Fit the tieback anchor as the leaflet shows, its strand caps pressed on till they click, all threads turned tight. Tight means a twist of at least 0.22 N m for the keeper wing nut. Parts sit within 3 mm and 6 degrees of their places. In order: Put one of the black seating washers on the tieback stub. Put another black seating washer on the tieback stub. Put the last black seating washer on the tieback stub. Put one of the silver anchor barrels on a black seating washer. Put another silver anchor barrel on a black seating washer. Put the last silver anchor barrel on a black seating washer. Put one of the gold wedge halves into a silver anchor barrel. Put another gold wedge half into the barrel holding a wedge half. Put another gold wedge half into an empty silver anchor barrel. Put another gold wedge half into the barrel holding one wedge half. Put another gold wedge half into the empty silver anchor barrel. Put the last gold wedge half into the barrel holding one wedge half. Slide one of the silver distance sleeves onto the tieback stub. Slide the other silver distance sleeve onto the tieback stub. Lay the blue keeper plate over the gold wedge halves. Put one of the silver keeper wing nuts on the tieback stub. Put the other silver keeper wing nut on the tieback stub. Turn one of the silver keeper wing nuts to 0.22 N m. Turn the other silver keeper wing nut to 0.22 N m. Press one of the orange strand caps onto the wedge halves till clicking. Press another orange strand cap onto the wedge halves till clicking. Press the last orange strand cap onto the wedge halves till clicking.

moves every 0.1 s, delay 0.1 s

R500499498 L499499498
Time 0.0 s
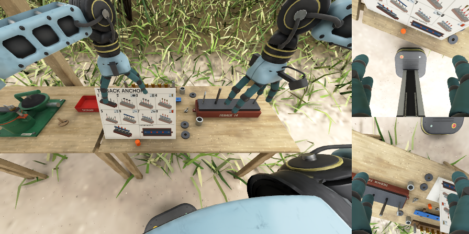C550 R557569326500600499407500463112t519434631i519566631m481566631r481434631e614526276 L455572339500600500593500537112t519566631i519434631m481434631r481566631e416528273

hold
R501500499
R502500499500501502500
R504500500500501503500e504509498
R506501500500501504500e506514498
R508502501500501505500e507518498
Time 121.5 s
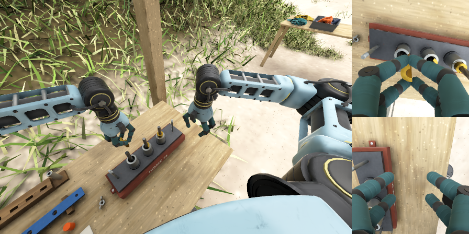C550 R521607327500600500573499431044t519470631i519531631m481531631r481470631e596557311 L455607315499600499560501580000t519503630i519492631m481494630r481508630e399539265

L538491514500512499500
L520495507
L507498501
L501499499501501499500
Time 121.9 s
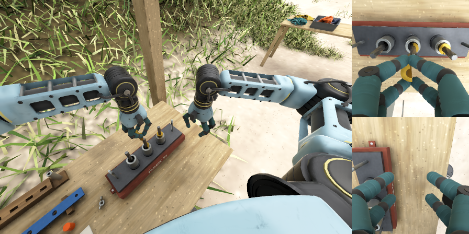C550 R521607326500600500573500431044t519470631i519531631m481531631r481470631e595557311 L464604319499600499568501573000t519503630i519492631m481494630r481508630e406539271

hold
hold
L499512499501506499500
L499526498502511498500
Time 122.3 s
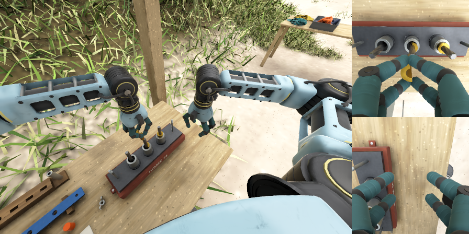C550 R521607327500600500573500431044t519470631i519531631m481531631r481470631e596557311 L465605319500600500570500572000t519503630i519492631m481494630r481508630e406540271

L499540499502512498500
L500547500502509498500
L501547500501505499500m500503499r500494498
L501542500
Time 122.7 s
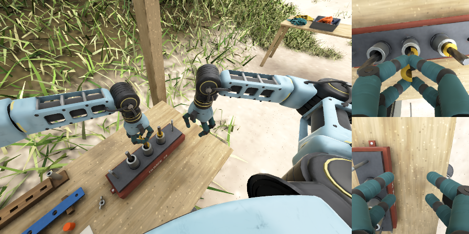C550 R521607327500600500573500431044t519470631i519531631m481531631r481470631e596557311 L465620320502600501578498563000t519503630i519492631m481494630r481508630e406547272

L501534500
L501526500
L500516500
L500508499
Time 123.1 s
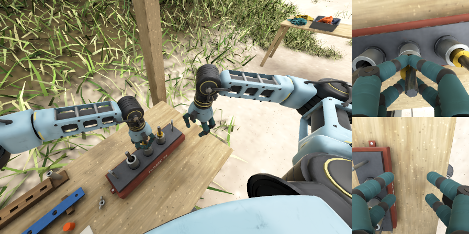C550 R521607327500600500573500431044t519470631i519531631m481531631r481470631e596557311 L465630320502600501578498563000t519503630i519492631m481493631r481507630e407552273

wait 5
L499499499
hold
hold
L499499499t500499499i500503499m500502499r500498499
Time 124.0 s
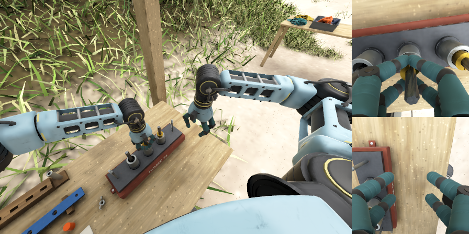C550 R521607327500600500573500431044t519470631i519531631m481531631r481470631e596557311 L465631320502600501578497563000t519503630i519492631m481493631r481507630e407553273

L499498499t500499500i500499500m500499500r500499500
Lt500502500i500498500m500498500r500502500
L499496499t500504500i500496500m500496500r500504500
L499484498t500514500i500490500m500489500r500511500
L499468498i500488500m500488500r500509500
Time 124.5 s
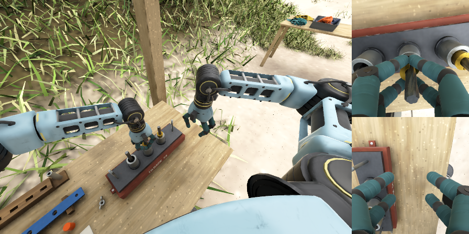C550 R521607327500600499573500431044t519470631i519531631m481531631r481470631e596557311 L465630320502600502578497563002t519506630i519489631m481490631r481510631e407552273

L497451498i500492500e495473495
L492442497499500501500i500499500m500498500e492471492
L475447492i500502500e482474484
L458458488m500502500
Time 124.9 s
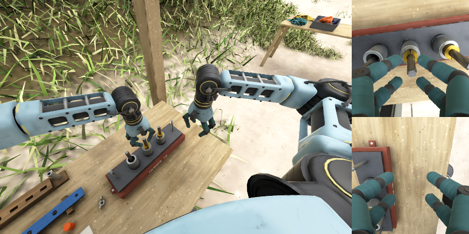C550 R521607327500600499573500431044t519470631i519531631m481531631r481470631e596557311 L463614320502600502578497563021t519518631i519481631m481480631r481517631e403543270

L449471486499501501500
L451482486
L465496489
L480507493499500501500
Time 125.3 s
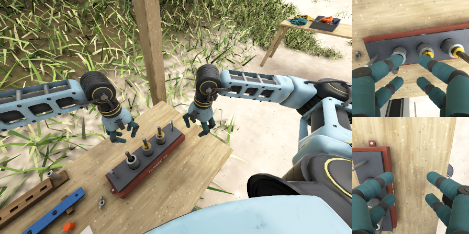C550 R521607327500600499573500431044t519470631i519531631m481531631r481470631e596557311 L448605316501600501578498562019t519518631i519482631m481482631r481517631e393540260

L492509497
L497506499
hold
hold
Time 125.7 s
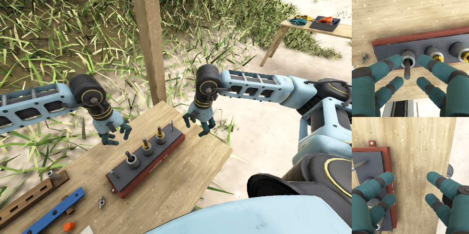C550 R521607327500600499573500431044t519470631i519531631m481531631r481470631e596557311 L444607315501600500578499562019t519518631i519482631m481482631r481517631e392541259

hold
B500501500
B496507500
B491519500
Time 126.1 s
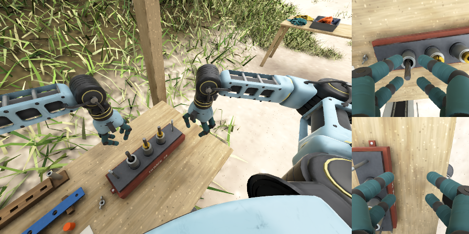C550 R521607327500600499573500431044t519470631i519531631m481531631r481470631e595557310 L444607315500600500578500562019t519518631i519482631m481482631r481517631e392541259

L498499496500500500500 B484533500
B479544500
B476550500
B475552499
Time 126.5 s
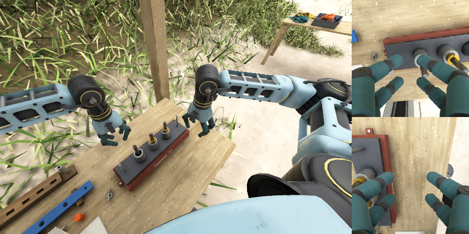C550 R520607326500600499573500431044t519470631i519531631m481531631r481470631e592557308 L444607314500600500578500562019t519518631i519482631m481482631r481517631e389541256

B476550499
B479545500
B483535500
B489523500
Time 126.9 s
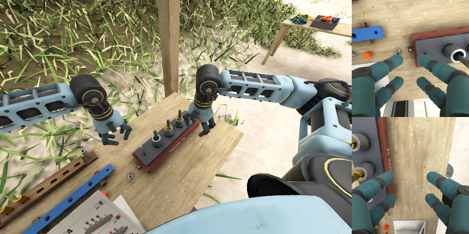C550 R521607327500600500573500431044t519470631i519531631m481531631r481470631e595557311 L445607315500600500578500562019t519518631i519482631m481482631r481517631e392541259

hold
hold
hold
hold
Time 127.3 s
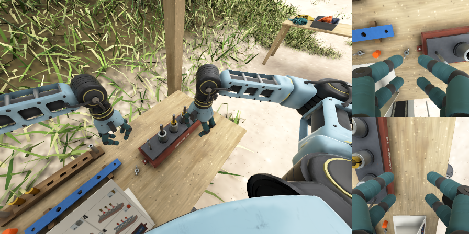C550 R522607327500600499573499431044t519470631i519531631m481531631r481470631e596557311 L445607316500600500578500562019t519518631i519482631m481482631r481517631e393541260

hold
hold
hold
hold
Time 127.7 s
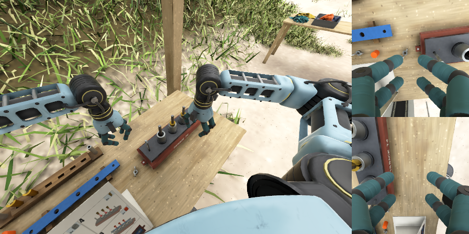C550 R521607327500600500573500431044t519470631i519531631m481531631r481470631e596557311 L444607315500600500578500562019t519518631i519482631m481482631r481517631e393541260

hold
hold
hold
hold
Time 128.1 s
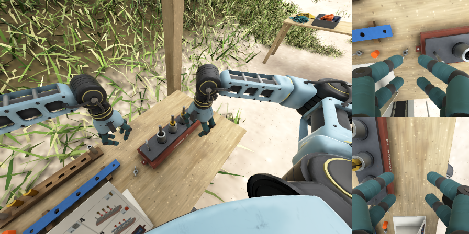C550 R521607327500600499573500431044t519470631i519531631m481531631r481470631e596557311 L444607315500600500578500562019t519518631i519482631m481482631r481517631e392541259

L479506490500509500500t500507500i500493500m500493500r500507500
L458514482500517500500t500509500i500492500m500492500r500509500
L440520475500524500500i500493500
L433522472500527500500
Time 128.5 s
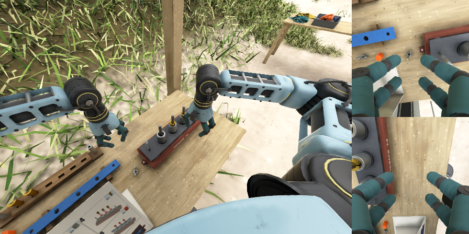C550 R521607327500600499573500431044t519470631i519531631m481531631r481470631e595557311 L436610312500600500585500553032t519525631i519476631m481476631r481524631e385543251

L431523471500528500500
L432523471500529500500
L432523472500529501500e483510453
L433522472500529501500e487509455
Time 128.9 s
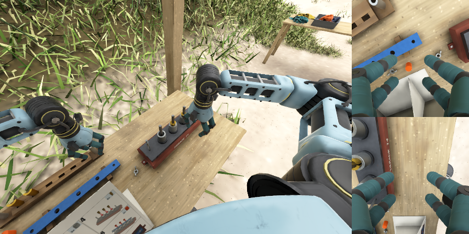C550 R521607327500600500573500431044t519470631i519531631m481531631r481470631e596557311 L413618303501600500598499522036t519527631i519474631m481474631r481526631e377548234

L432522472500528501500e491508459
L432522472500528501500
L432523472500529501500
L432523471500529501500
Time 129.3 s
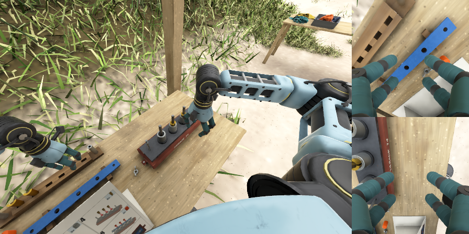C550 R521607327500600500573500431044t519470631i519531631m481531631r481470631e596557311 L390626294501600500599499489036t519527631i519474631m481474631r481526631e375551219

L432523471500529501500
L432522472500529501500
L433522473500528501500
L435521473500528501500
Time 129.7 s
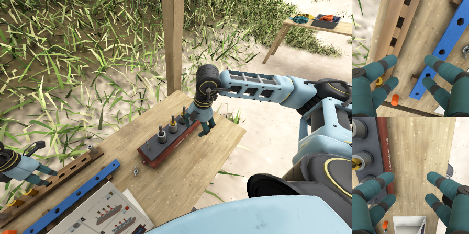C550 R521607327500600500573500431044t519470631i519531631m481531631r481470631e596557311 L367634284501600500590499457036t519527631i519474631m481474631r481526631e375554212

L442519476500525501500
L451515480500521501500
L469510487500514501500
L485504494
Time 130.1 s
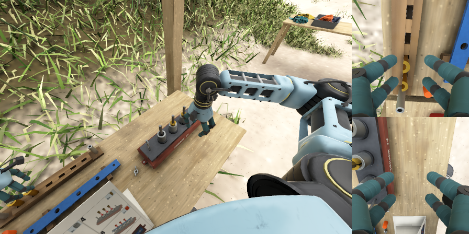C550 R521607327500600500573500431044t519470631i519531631m481531631r481470631e596557311 L347640276501600500575499433036t519527631i519474631m481474631r481526631e375556211

hold
hold
hold
hold
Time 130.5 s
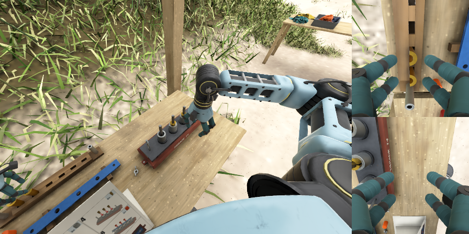C550 R521607327500600500573500431044t519470631i519531631m481531631r481470631e596557311 L345641276500600500572500430036t519527631i519474631m481474631r481526631e375556212

hold
L502499500
hold
L502499500
hold
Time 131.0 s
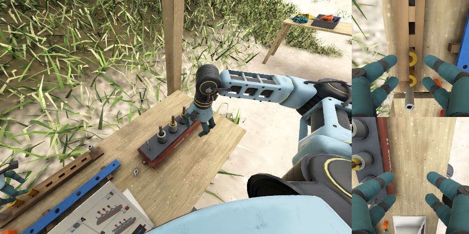C550 R521607327500600500573500431044t519470631i519531631m481531631r481470631e596557311 L345641276500600500572500431036t519527631i519474631m481474631r481526631e375556212

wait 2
L501508500t500496500i500505500m500505500r500496500
L501517501
L501524501t500496500i500505500r500496500e500504514
L501526500t500496500i500505500m500505500r500496500e501504513
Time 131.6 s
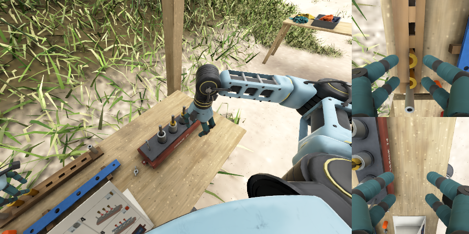C550 R521607327500600500573500431044t519470631i519531631m481531631r481470631e596557311 L345645276500600500572500431029t519523631i519478631m481478631r481523631e375557214

L501521499t500496500i500505500m500505500r500496500
L501515499t500496500i500505500r500496500
L501508499t500496500i500505500m500505500r500496500
Lt500496500i500505500m500505500r500496500
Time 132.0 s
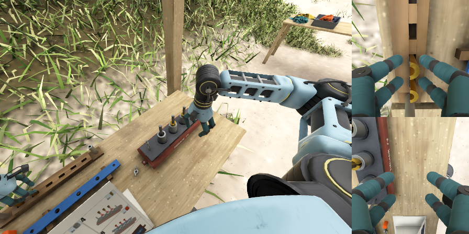C550 R521607327500600500573499431044t519470631i519531631m481531631r481470631e596557311 L345652276500600500572500431019t519519631i519483631m481483631r481519631e375558217

Lt500496500i500505500r500496500
Lt500496500i500505500m500505500r500496500
Lt500496500i500505500m500505500r500496500
Lt500496500i500505500r500496500
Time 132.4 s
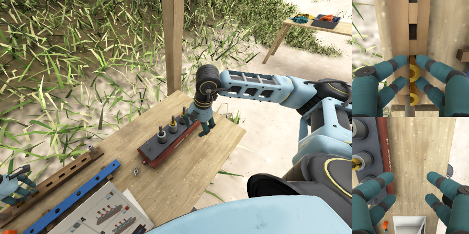C550 R521607327500600500573499431044t519470631i519531631m481531631r481470631e596557311 L345653276500600500572500431008t519514631i519489631m481488631r481515631e375558217

Lt500496500i500505500m500505500r500496500
Lt500496500i500505500m500505500r500496500
Lt500496500m500505500r500496500
Lt500496500r500496500
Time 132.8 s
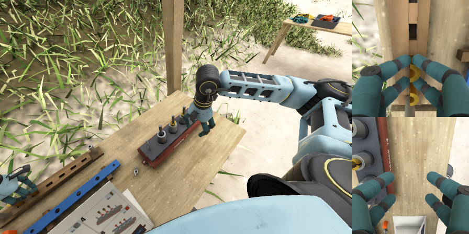C550 R521607327500600500573499431044t519470631i519531631m481531631r481470631e596557311 L345653276500600500572500431000t519509631i519494631m481493631r481510631e375558217

Lt500495500i500501500m500501500r500496500
Lm500499500r500495500
Lt500498499i500505498m500504499r500497499
Lt499496498i500510496m500509497r500494497
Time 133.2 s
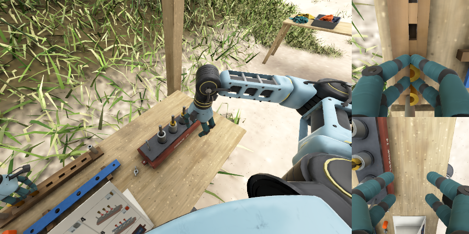C550 R521607327500600500573500431044t519470631i519531631m481531631r481470631e596557311 L345652276500600500572500431000t519506632i519493632m481493632r481508632e375558217

L501498499m500509496
L501494499t500495498i500510496m500509496r500493497
L501482499
L503469501500499500500
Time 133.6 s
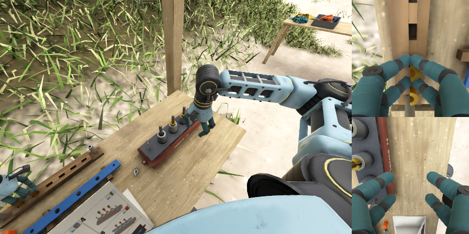C550 R521607327500600500573499431044t519470631i519531631m481531631r481470631e596557311 L345652276500600500572500431000t519507631i519494632m481495631r481508631e375558216

L515465506500496500500
L531469512500492500500
L548474521500486500500
L561476526500481500500
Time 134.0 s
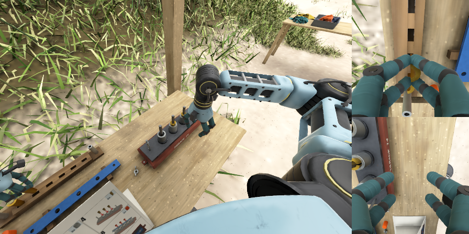C550 R521607327500600500573499431044t519470631i519531631m481531631r481470631e596557312 L351641279500600500576500435000t519507631i519494632m481496631r481508631e375555212

L568477530500478500500
Re499500501 L571478531500477500500e500492522
L571478530500477499500
L571478530500477499500
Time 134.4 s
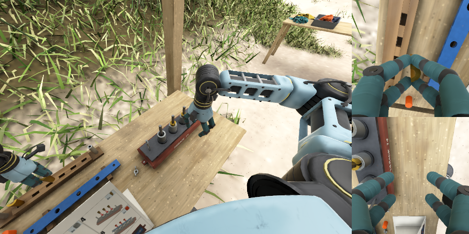C550 R521607327500600500573499431044t519470631i519531631m481531631r481470631e596557311 L374633289499600500590501456000t519507631i519494632m481496631r481508631e375553218

L570478530500477499500
L571478530500477499500
L571478530500477499500e511490547
L571478530500477499500e515489550
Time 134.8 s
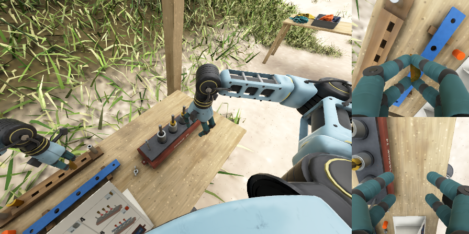C550 R521607327500600500573499431044t519470631i519531631m481531631r481470631e596556311 L397626300500600500598500481000t519507631i519494632m481496631r481508631e377550231

L570478530500477499500e519488551
L570478530500477500500
L570478530500477500500
L571478530501477500500
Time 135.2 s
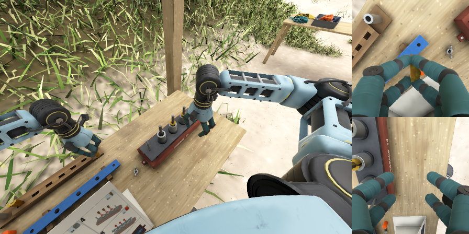C550 R521607327500600500573499431044t519470631i519531631m481531631r481470631e596557311 L421619310499600499600501508000t519507631i519494632m481496631r481508631e384546249

L570478530501477499500
L570478530501477499500
L570477530501477499500e549491545
L570478530501477499500e555489542
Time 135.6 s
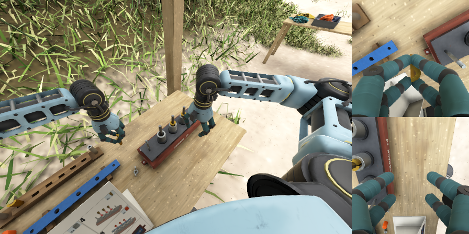C550 R521607327500600500573499431044t519470631i519531631m481531631r481470631e596557311 L444612321500600499594501534000t519507631i519494632m481496631r481508631e398544266

L570478529501477500500e560490538
L569479529501478500500
L566480528501479499500
L559483525501480499500
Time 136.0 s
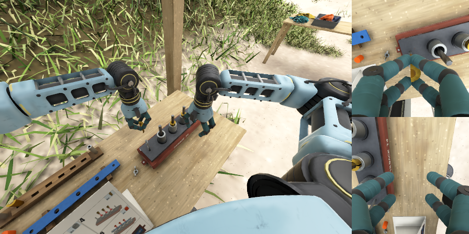C550 R521607326500600500573499431044t519470631i519531631m481531631r481470631e596557311 L468604332499600499582501558000t519507631i519494632m481496631r481508631e419540278

L540489517501486499500
L520494508
hold
hold
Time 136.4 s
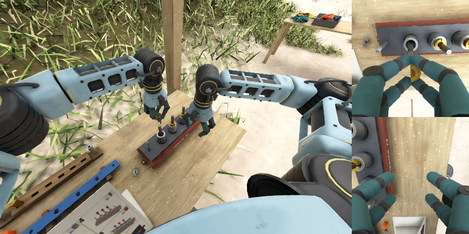C550 R521607326500600500573500431044t519470631i519531631m481531631r481470631e595557311 L481601337500600499572501569000t519507631i519494632m481496631r481508631e429541281

hold
hold
hold
hold
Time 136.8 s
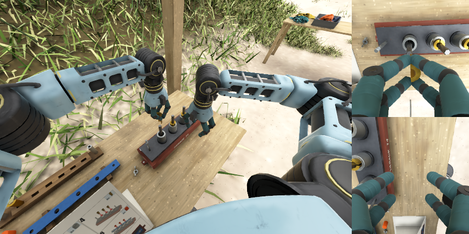C550 R521607326500600500573500431044t519470631i519531631m481531631r481470631e596557311 L481601338500600500572500570000t519507631i519494632m481496631r481508631e430541281

L498500498
L497500498
hold
L498499498
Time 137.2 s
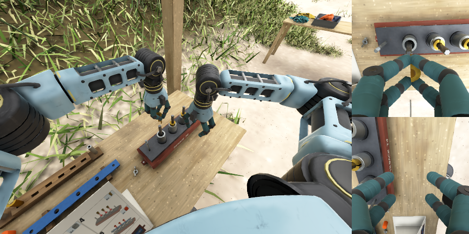C550 R521607326500600500573500431044t519470631i519531631m481531631r481470631e595557311 L481601338500600500572500570000t519507631i519494632m481496631r481508631e429541281

hold
hold
L502506499500498500500
L504513501500496500500
L504512501500496500500
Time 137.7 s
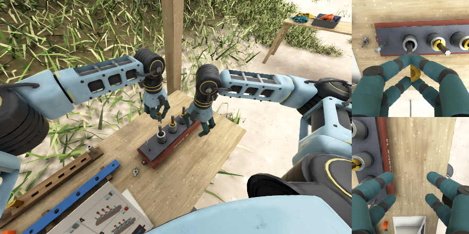C550 R521607326500600500573500431044t519470631i519531631m481531631r481470631e596557311 L481602338500600500571500570000t519507631i519494632m481496631r481508631e430542281

L503507500
hold
hold
L499499498
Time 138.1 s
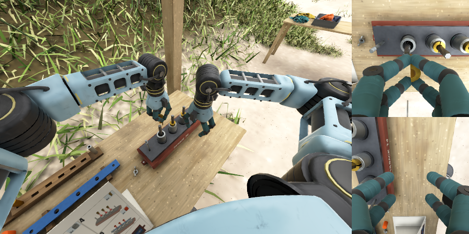C550 R521607326500600499573500431044t519470631i519531631m481531631r481470631e595557311 L482605338500600500569500572000t519507631i519494632m481496631r481508631e431543281

hold
hold
L499513499501501500500
L498527499501502500500
L497539498
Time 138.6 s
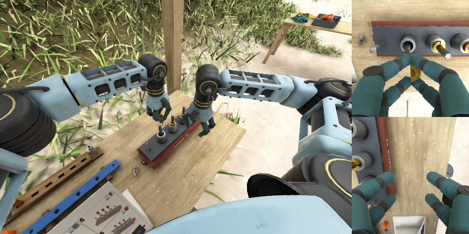C550 R521607326500600500573500431044t519470631i519531631m481531631r481470631e595557311 L482607338500600500569500572000t519507631i519494632m481496631r481508631e431544281

L496544497501501500500
L496543496
L497539496
L498534497
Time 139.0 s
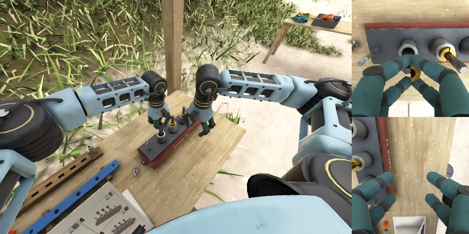C550 R521607326500600500573500431044t519470631i519531631m481531631r481470631e596557311 L481622338500600501570500571000t519507631i519494632m481496631r481508631e431551282

L499529497
L499524497
L499520497
L499513498
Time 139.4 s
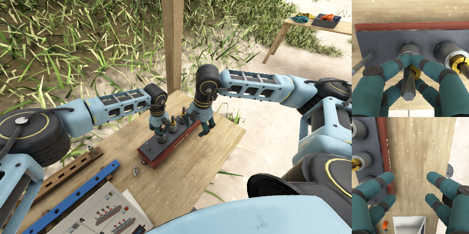C550 R521607326500600500573500431044t519470631i519531631m481531631r481470631e595557311 L481632338500600501570500571000t519507631i519494632m481496631r481508631e432556282

hold
hold
hold
hold
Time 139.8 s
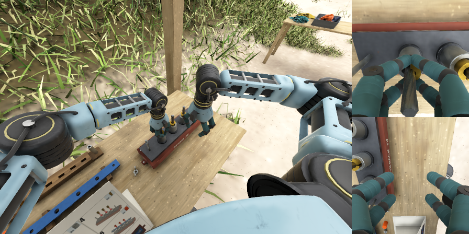C550 R521607327500600500573500431044t519470631i519531631m481531631r481470631e595557311 L481634338500600501570499571000t519507631i519495632m481496631r481508631e432557282

L499500499t499497498i500506497m500505497r500495497
Lt499506499i500495499m500494499r500504499
Lt500516500i500483500m500482500r500514500
L499496499t500518500i500479500m500479500r500517500
L499481498500498500500t500514500i500479500m500481500r500515500
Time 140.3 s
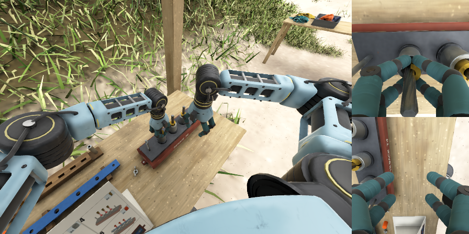C550 R521607327500600499573500431044t519470631i519531631m481531631r481470631e595557311 L481634338500600501570499571014t519517631i519487631m481487631r481516631e432557282

L499462498500495500500t500506500i500487499m500490500r500508500
L496442496500490500500i500496500m500496500r500503500
L490433494500485500500i500501500
L471447484500481500500m500501500
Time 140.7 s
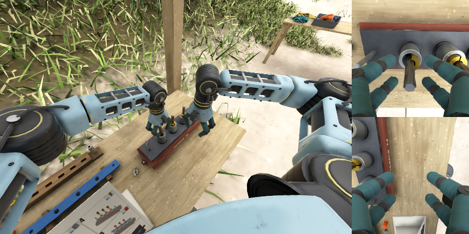C550 R521607326500600499573500431044t519470631i519531631m481531631r481470631e595557311 L480621337500600501565499576038t519526631i519472631m481473631r481526631e428548281

L451469475499480500500
L435492467499479500500
L428506464499479500500e437493467
L427514463499479500500e440497462
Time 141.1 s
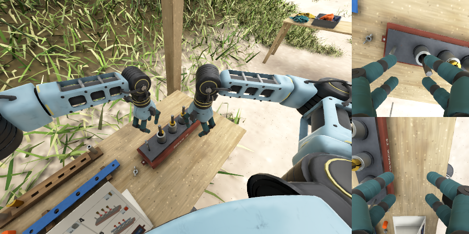C550 R521607326500600499573500431044t519470631i519531631m481531631r481470631e595557311 L464611330500600502545499589037t519526631i519474631m481474631r481526631e408542273

L427516462499479500500e445499458
L428517462499479500500e449502454
L427517462499479500500e454504451
L427518463499479500500
